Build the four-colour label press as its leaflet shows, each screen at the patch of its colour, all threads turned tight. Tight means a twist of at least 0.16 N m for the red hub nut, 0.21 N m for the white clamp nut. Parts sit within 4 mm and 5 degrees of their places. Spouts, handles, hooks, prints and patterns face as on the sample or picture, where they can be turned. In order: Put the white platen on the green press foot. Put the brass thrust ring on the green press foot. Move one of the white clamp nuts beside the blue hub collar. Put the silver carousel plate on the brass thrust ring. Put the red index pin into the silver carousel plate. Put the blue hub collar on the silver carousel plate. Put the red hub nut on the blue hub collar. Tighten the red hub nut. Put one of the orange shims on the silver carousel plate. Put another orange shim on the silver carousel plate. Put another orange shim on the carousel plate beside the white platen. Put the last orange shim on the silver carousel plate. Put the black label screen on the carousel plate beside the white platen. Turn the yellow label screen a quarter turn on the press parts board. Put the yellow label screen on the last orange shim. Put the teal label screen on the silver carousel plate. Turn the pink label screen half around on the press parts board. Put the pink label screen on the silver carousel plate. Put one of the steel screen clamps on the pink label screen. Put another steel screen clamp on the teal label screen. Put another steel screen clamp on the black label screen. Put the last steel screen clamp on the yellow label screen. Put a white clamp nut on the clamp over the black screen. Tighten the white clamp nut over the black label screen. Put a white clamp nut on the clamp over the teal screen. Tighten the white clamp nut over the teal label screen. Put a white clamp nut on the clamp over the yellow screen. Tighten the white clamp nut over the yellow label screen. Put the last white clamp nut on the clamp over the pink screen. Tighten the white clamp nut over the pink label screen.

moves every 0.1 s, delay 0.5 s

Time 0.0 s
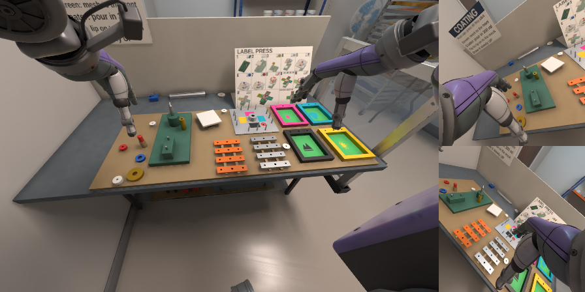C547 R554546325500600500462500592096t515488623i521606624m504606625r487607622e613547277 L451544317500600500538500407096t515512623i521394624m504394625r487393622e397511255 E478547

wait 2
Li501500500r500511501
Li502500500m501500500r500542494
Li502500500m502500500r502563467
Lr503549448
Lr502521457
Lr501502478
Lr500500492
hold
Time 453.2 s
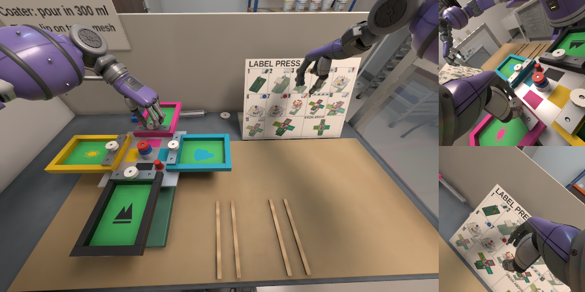C550 R568557364500600500470500595039t515520624i524573625m506574625r490540566e607511274 L443576341501600500405501532020t525470623i524432626m505438624r490460559e400527283 E497550

Lt497478492i497518495m501508497
Lt499491498i499507499m500503499
Lt500501500i500499500m500499500r500501500
Lt500501500
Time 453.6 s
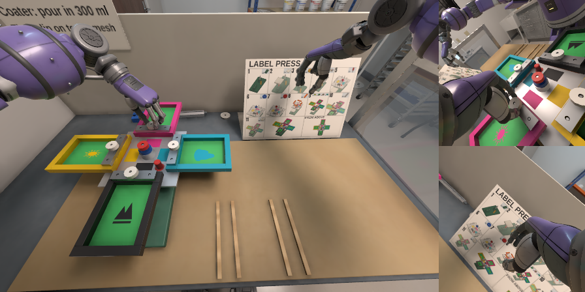C550 R568557364500600500470500595039t515520624i524573625m506574625r490540566e607511274 L443576341501600500405501532020t516469623i525432626m505437624r490458556e401527283 E497550

L498501497500499501500t500502500i500499500m500498500
L498501498500481501500t500502500i500498500m500499500
L498501499500459501500t500502500i500497500m500498500
L498500499500448500500m500498499e464494462
L499500499500447500500t499499500i499506499m502499500r500501510
L501499499501465499500t499497500i499508499m502499500
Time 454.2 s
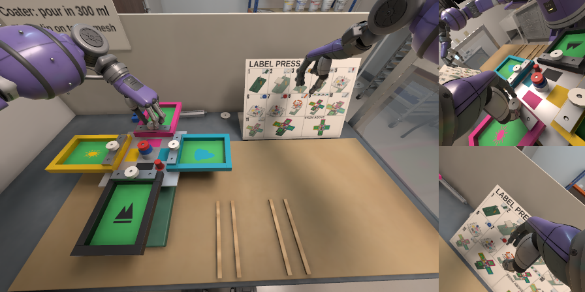C550 R568557364500600500470500595039t515520624i524573625m506574625r490540566e608511274 L443576341500600499406501533024t516472624i524430626m504435625r490459556e401527284 E498550

L501499500501485499500i499503499m502499500
Lt500497500m501499500
L500500500500501500500t501492498i499507498m500504499
L500500500500513500500t502480494i499514497m499511497r500500497
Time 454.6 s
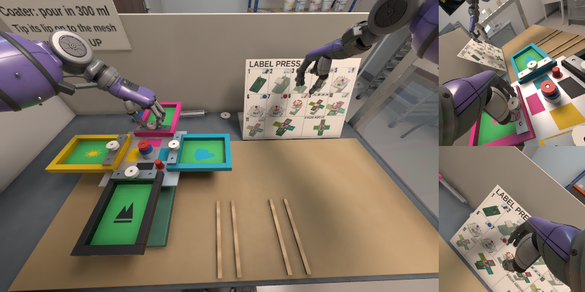C550 R568557364500600500470500595039t515520624i524573625m506574625r490540566e608511274 L443576341499600499402499478029t516474624i524428626m504431625r490459556e391526274 E498550

L500500500500527499500t503470487i498520494m499515494
L500500500500534499500t503471488r500500497e518503523
L500500500500536500500t502471487i497520493r500500497
L501499499500536500500t499472488m500512496
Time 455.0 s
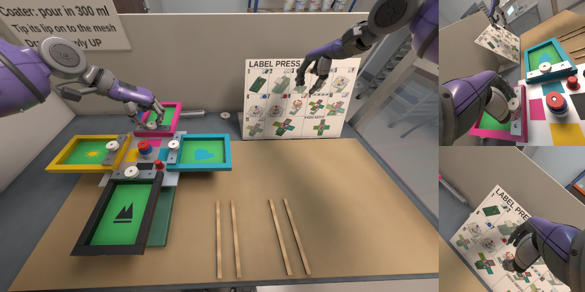C550 R568557364500600500470500595039t515520624i524573625m506574625r490540566e608511274 L443576341500600499410499457026t515471624i524431625m507430625r490460566e386525268 E497550

L500499498500535500500t496472488i497521493r500500497
L500499498500524500500t493472488m501510496r500499497
L499500497500510501500
Lt488472488i497522493r500499498
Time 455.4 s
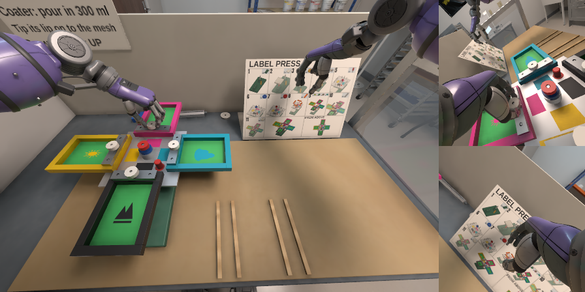C550 R568557364500600500470500595039t515520624i524573625m506574625r490540566e608511274 L443576341500600500400500493020t520468623i525432626m505435624r490460562e391526273 E497550

L498500497499502501500
Lt486472487r500499498
hold
Lt490477491i499518495m501507497
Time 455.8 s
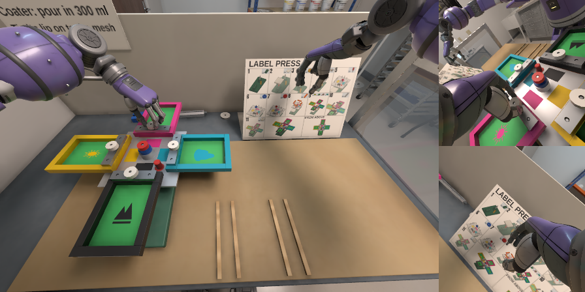C550 R568557364500600500470500595039t515520624i524573625m506574625r490540566e607511273 L443576341501600500405501531018t525468623i524432626m504438624r490459559e400528282 E497550

Lt495491498i500507499m501503499r500500501
Lt501501500i499500500m501500500r500501501
Lt500501500i499499500m500499500
Lt500502500i500498500m500498500
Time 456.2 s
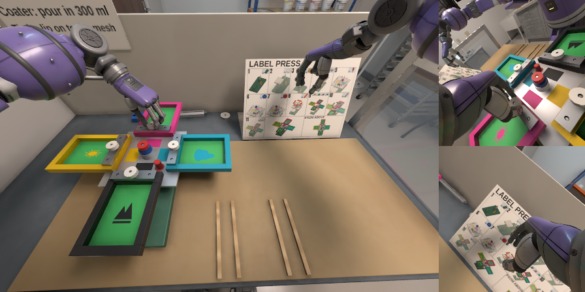C550 R568557364500600500470500595039t515520624i524573625m506574625r490540566e607511274 L443576341501600500405501532019t525468623i523431626m504437624r490458556e400528283 E497550

Lt499502500i500498500m500498500
Lt498507500i500496499m500495500r500500501
Lt494508501i500497499m501493500r500501505
Lt493506501i501500500m503493501r500501506
